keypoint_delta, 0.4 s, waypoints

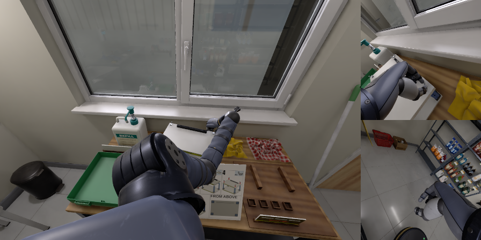R 545 489 -18, 0 100 -1, 43 -1 -90, 7, tips 15 31 125, 16 62 125, 6 44 75, -9 41 66, -21 39 59. L 219 604 644, 13 98 15, 73 1 -69, 2, tips 16 -33 124, 16 -57 124, 6 -44 74, -10 -40 66, -22 -39 60. Base. Head 72 39. Camera 830, 0 63 78, 100 0 0

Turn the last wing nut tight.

R502501504497500504501500496t500500500i500500500m500500500r500500499l500500500 L507510519472504454507504476t499500500i499493502m500500501r500500500l500500500 B500500500 E499500
